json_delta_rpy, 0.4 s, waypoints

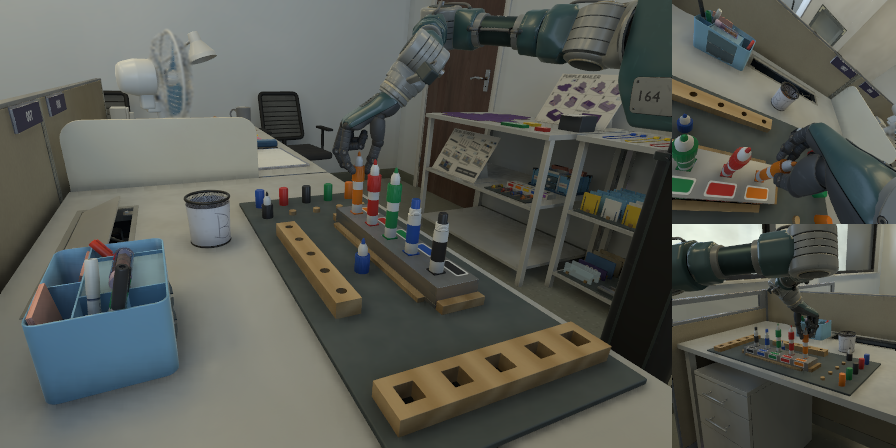R 501 -263 132, 0 1 -100, 95 -32 0, 15, tips 12 34 126, 22 63 124, 3 65 124, -10 40 66, -21 39 59. Base. Camera 840 393 304, -38 -85 -36, -92 40 3

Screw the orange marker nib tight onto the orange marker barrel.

{"arm": {"position": {"x": 3.4, "y": 0.2, "z": -0.9}, "rotation": {"roll": -0.2, "pitch": 0.1, "yaw": -51.1}, "grip": 0.00, "thumb": {"thumb_x": 1.5, "thumb_y": 17.8, "thumb_z": -5.3}, "index": {"index_x": -0.7, "index_y": -8.4, "index_z": -2.7}, "middle": {"middle_x": 0.9, "middle_y": -9.3, "middle_z": -3.9}, "ring": {"ring_x": -0.1, "ring_y": 0.1, "ring_z": -0.6}, "little": {"little_x": 0.2, "little_y": 0.4, "little_z": -0.1}}, "base": {"forward": -0.1, "left": -0.1, "turn_left": 0.0}}
